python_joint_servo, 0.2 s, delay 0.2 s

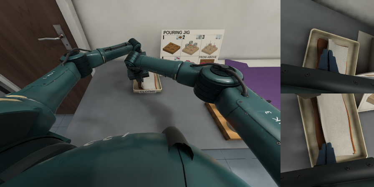R joints 87 -18 -99 52 -115 77 -126, 547 152 54, 45 -5 -89, 31 -93 21, 2. L joints 80 25 -83 55 67 -61 54, 708 206 55, 49 -4 -87, 30 -93 21, 2. Torso joints 304. Base. Head 17 49. Camera 104 23 450, 63 19 -75, 29 -96 0
right.servo_j([1.514, -0.323, -1.720, 0.913, -2.003, 1.351, -2.191])
right.gripper.move(0.002)
left.servo_j([1.402, 0.440, -1.449, 0.959, 1.174, -1.060, 0.950])
left.gripper.move(0.002)
torso.move(0.304)
base.move(0.000, 0.000, 0.000)
head.move(0.299, 0.849)

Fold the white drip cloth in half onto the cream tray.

right.servo_j([1.497, -0.367, -1.737, 0.863, -2.016, 1.340, -2.187])
right.gripper.move(0.000)
left.servo_j([1.401, 0.471, -1.481, 0.978, 1.202, -1.028, 0.949])
left.gripper.move(0.000)
head.move(0.296, 0.850)
